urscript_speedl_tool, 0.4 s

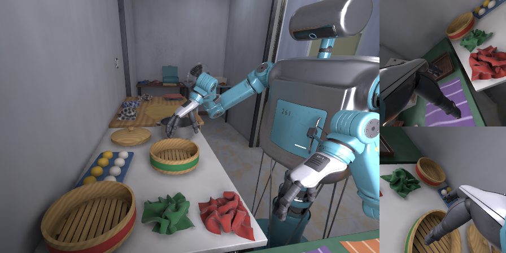R -16 295 698, 0 100 0, -90 0 -43, 96, tips 15 -12 123, 21 105 124, 4 106 125. L 267 326 348, 0 100 0, 91 0 42, 96, tips 15 12 123, 21 -106 124, 4 -106 125. Base. Camera 1274, 1 36 93, 100 -3 0

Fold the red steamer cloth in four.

speedl(in_tool([0.069, -0.045, 0.021, 0.00, 0.00, -0.29]), a=5) # right
rq_move(75) # right
set_thumb([0.001, 0.042, 0.002]) # right
set_index([0.000, -0.043, 0.002]) # right
set_middle([0.000, -0.042, 0.000]) # right
speedl(in_tool([0.025, -0.048, 0.018, 0.00, 0.00, 0.33]), a=5) # left
rq_move(75) # left
set_thumb([0.001, -0.042, 0.002]) # left
set_index([0.000, 0.043, 0.002]) # left
set_middle([0.000, 0.042, 0.000]) # left
set_base([0.000, 0.000, 0.000])
